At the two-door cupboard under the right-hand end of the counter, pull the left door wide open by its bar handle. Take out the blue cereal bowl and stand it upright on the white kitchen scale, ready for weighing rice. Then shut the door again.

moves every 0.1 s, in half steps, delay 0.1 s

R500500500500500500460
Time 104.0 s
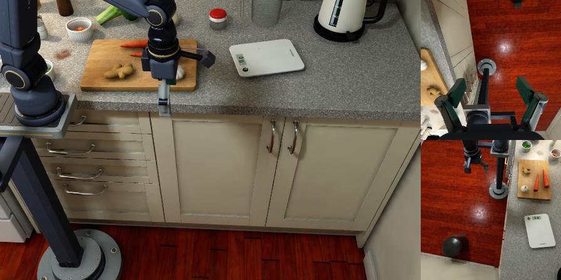C548 R475667430500600500494500400096e406590452

R507510504497498496460
R518524510494494490460
R529538514491492484500
R539548517489490478500
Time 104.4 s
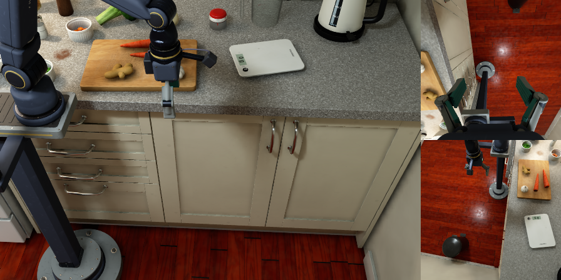C548 R478670431505600497497497400094e407590452

R545556522487488474460
R550562525484486471460
R552566526485484469460
R552566526485484469465
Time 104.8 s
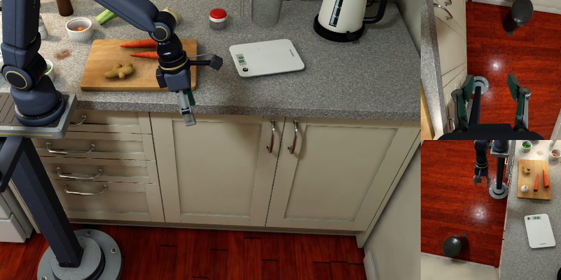C548 R488684436525596488505487401062e409591454

R554568527485484469500
R558572532489482469500
R559574534493480471500
R558576536496478473500
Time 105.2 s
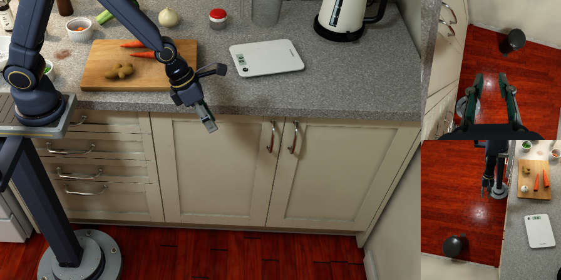C548 R502702443550585485515475404032e425597460

R557578538501474473500
R557578538506472476500
R557576538509472480500
R556576540511472483500
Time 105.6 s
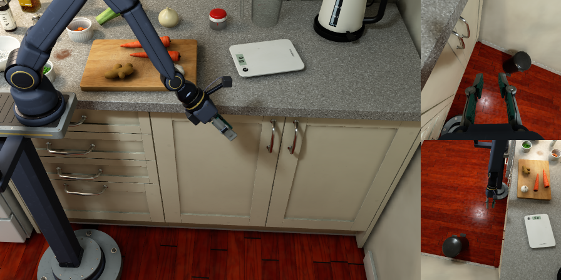C548 R513717451564577498527474407032e438607465

R551572539514470487500
R548568537517468489500
R544566536520468493500
R541562534521470495500
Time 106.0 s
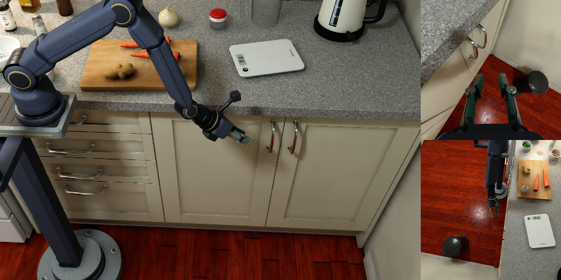C548 R526735461568569525549483414032e455628453

R540558531522470498500
R538554530522472498500
R534548525519474499500
R529542522517476498500
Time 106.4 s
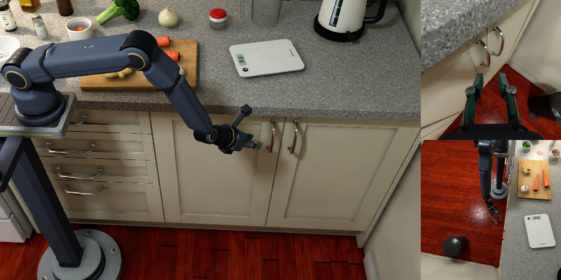C548 R533746468562563547564494423032e460643443

R523536517513482498500
R517528511509488500500
R510516507504492500500
hold
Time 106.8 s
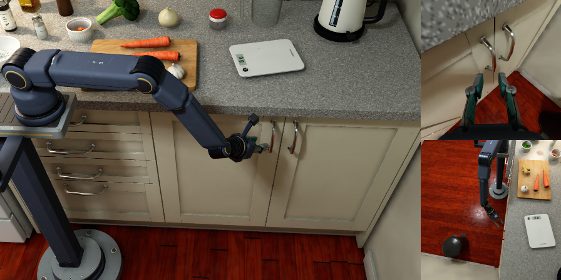C548 R537753471555558560573500432032e463658441

hold
R503500499
hold
R504502502
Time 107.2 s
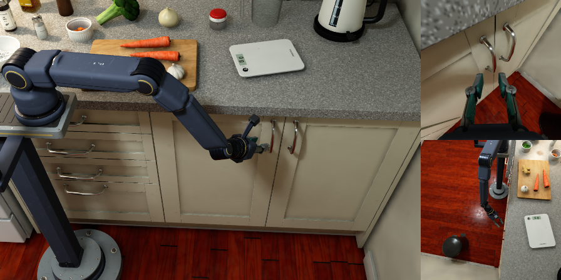C548 R538753472555558560574500433032e463659441

R515512510500504500500
R530522521500508500500
R539530528500510500500
R540532531500508500500
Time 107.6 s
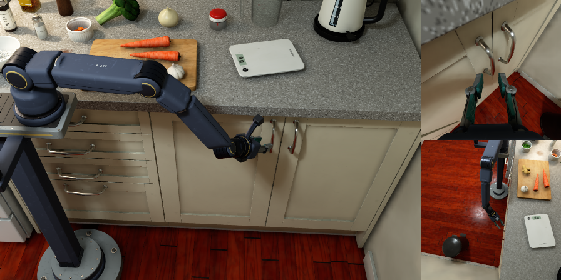C548 R542756475557558558571500430032e464663443

R537532532
R533530527
R526524523501502498500
R519518519
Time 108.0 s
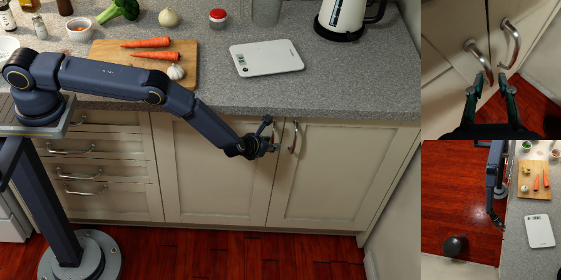C548 R550763481559558557570500428032e465675450

R510510510
hold
hold
R501500498
hold
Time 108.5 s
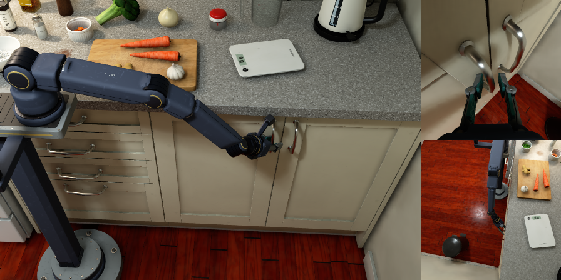C548 R552765483559557557569500428032e464681453

R500502500500500500469
hold
hold
hold
hold
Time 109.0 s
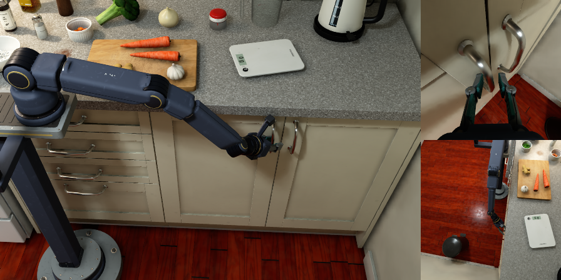C548 R552765483559557557569500428030e464681453

hold
hold
hold
R499500497
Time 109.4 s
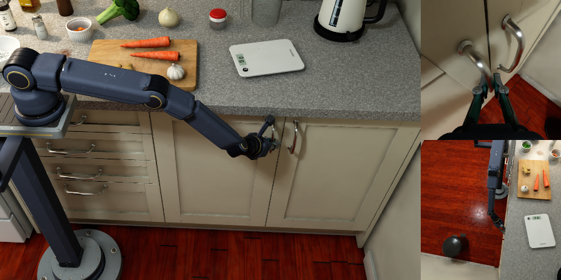C548 R552765483559557557569500428011e464681453

R496500482499502502500
R492500461499504502500
R485500440497508501500
R479500422496510503500
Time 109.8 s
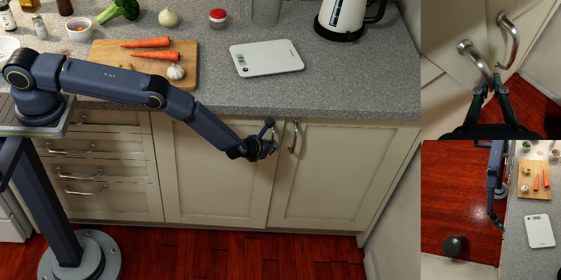C548 R551765479560557556568500427011e464680451

R470500409496510503500
R463500400496510503500
R454500400496512503500
R450500404495512504500
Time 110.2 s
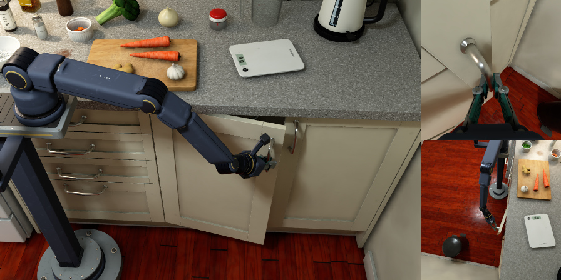C548 R546765460564559550561500421011e463674440

R445500409495512504500
R440500410496512503500
R433500414496512503500
R429500418495510504500
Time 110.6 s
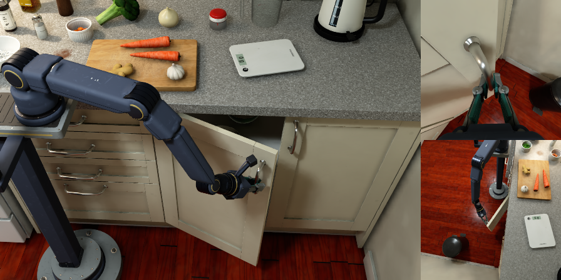C548 R534765439567561542553500415011e459667427

R423500424497510505500
R420500429497512505500
R416500434496512503500
R413500439496512503500
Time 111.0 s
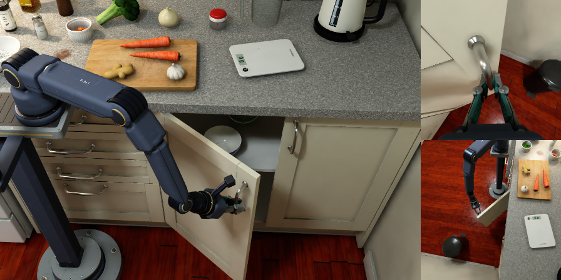C548 R515765419569564534543501410010e451659414

R407500445497512505500
R406500451497510505500
R400500457497510505500
R399500463498512504500
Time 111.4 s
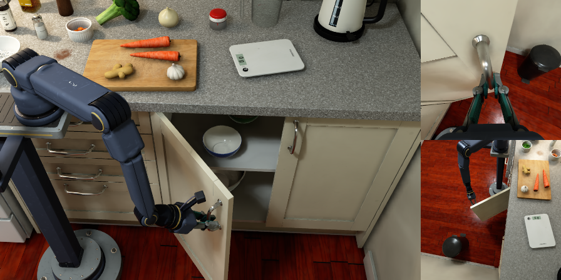C548 R497765407571565527536501407010e446656407

R398500470498512504500
R397500476497512505500
R394500481497510505500
R393500487498510504500
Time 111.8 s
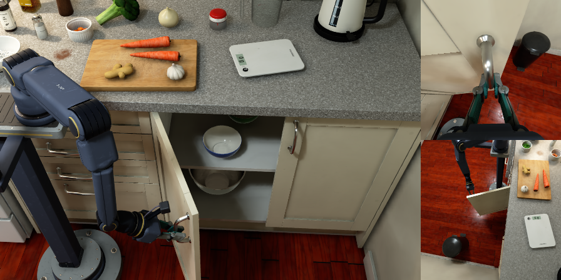C548 R474765399571567519525500403010e437653399

R394502495500512504500
R399502502500510504500
R410502506500508504500e484514487
R427502508501508503500e497518494
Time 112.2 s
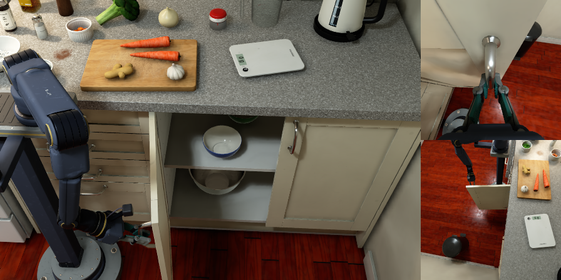C548 R450765397571569511517499401010e428653392

R448502508501506503500e494514494
R464502508e501512498
R483502507e507508504
hold
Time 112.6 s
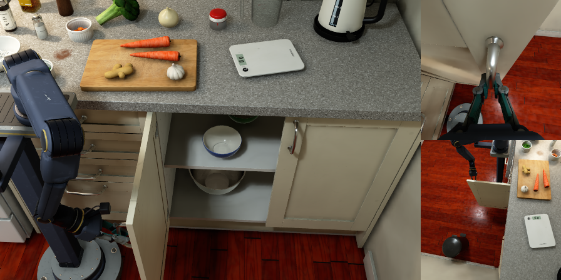C548 R437765398570571508511499401010e427657391

hold
R500500500500500500500
hold
hold
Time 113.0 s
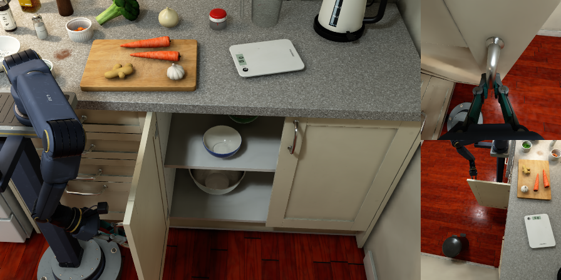C548 R437765398570571508511499401010e427657391

hold
R500500500500500500535
hold
hold
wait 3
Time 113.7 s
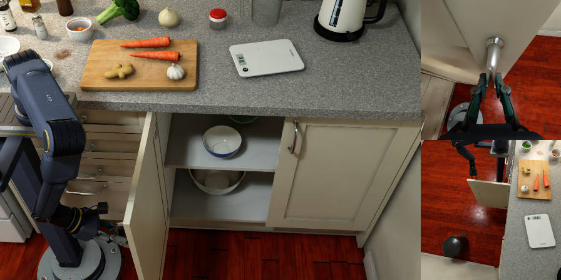C548 R437765398570571508511499401021e427657391

hold
hold
R500498500
R487486500501500503500
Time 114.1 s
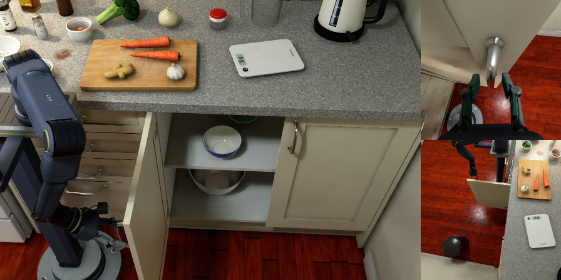C548 R437765398570571508511499401045e427657391

R469470499501500507500
R455452496499498511500
R448438490499498515500
R464424478497498521500
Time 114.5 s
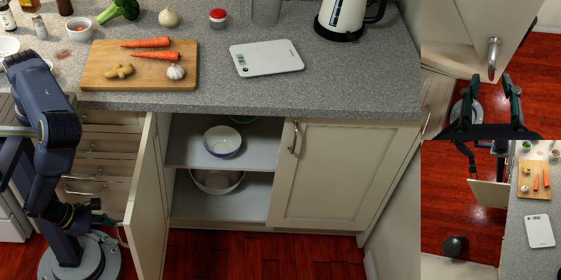C548 R430759397567574508512500401045e425650391

R488412468497496526500
R502406462497492530500e526384590
R513406459497492530500e525398600
R537418461496492528500
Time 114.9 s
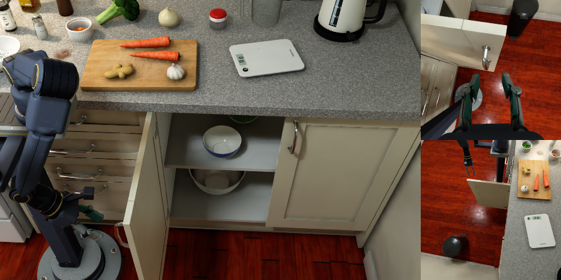C548 R426740391551586508515500401045e428626405

R562432465497488523500
R584454471496488516500
R600474479497488510500
R606486489499486506500
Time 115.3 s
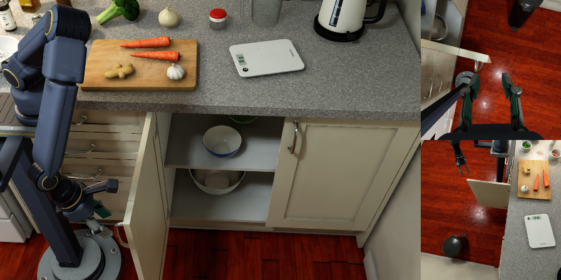C548 R441724383534594508524500403045e435614426

R607492497499486502500
R604502509501488494500
R601514523504486489500
R597524539506486485500
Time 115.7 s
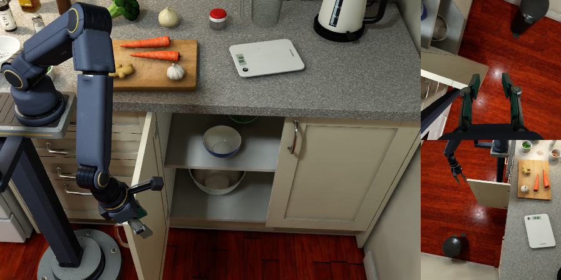C548 R462723383532594512533500405045e441617430

R591530550505488482500
R582536558508490481500
R573542567509492484500
R560546574509496487500
